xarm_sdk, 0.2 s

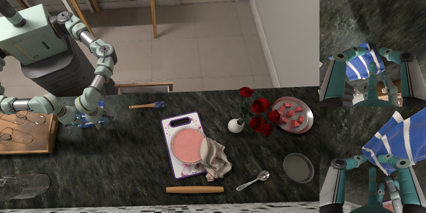R 572 65 962, 10 11 -99, -14 99 9, 28, tips 0 -23 146, 18 10 146, -19 10 146. L 614 165 962, -1 -14 -99, 99 -14 1, 35, tips 0 25 146, 23 -13 147, -22 -13 146. Base. Camera 1020 394 1899, -34 11 -93, 41 91 -4
right.set_servo_cartesian([572.5, 65.4, 961.5, 174.7, 6.7, -172.5])
right.set_gripper_position(167)
right.move_thumb(0.0, -23.2, 146.1)
right.move_index(18.5, 10.1, 146.0)
right.move_middle(-18.9, 10.4, 145.8)
left.set_servo_cartesian([614.0, 165.3, 962.1, 179.3, 8.2, 81.9])
left.set_gripper_position(208)
left.move_thumb(0.0, 25.3, 146.4)
left.move_index(22.6, -12.6, 146.9)
left.move_middle(-21.6, -12.8, 146.5)
base.move(0.0, 0.0, 0.0)

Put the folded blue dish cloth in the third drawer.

right.set_servo_cartesian([573.5, 65.0, 970.3, 174.7, 6.7, -172.5])
right.set_gripper_position(205)
right.move_thumb(0.0, -25.0, 146.8)
right.move_index(22.2, 12.1, 147.0)
right.move_middle(-22.1, 12.5, 146.8)
left.set_servo_cartesian([615.6, 166.0, 970.6, 179.3, 8.2, 81.9])
left.set_gripper_position(206)
left.move_thumb(0.0, 25.7, 146.5)
left.move_index(22.2, -12.2, 147.0)
left.move_middle(-22.0, -12.6, 146.7)
base.move(0.1, -0.1, 0.0)
